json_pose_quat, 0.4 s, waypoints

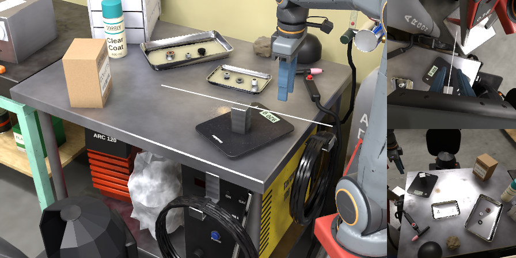R 108 -391 174, 1 -1 -100, 70 71 0, 36. Camera 679 710 916, -23 -79 -57, -95 30 -3
{"arm": {"position": [0.108, -0.391, 0.174], "rotation": [0.004, 0.378, 0.926, -0.001], "gripper": 0.036}}

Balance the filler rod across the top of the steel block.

{"arm": {"position": [0.108, -0.391, 0.203], "rotation": [0.004, 0.370, 0.929, 0.000]}}
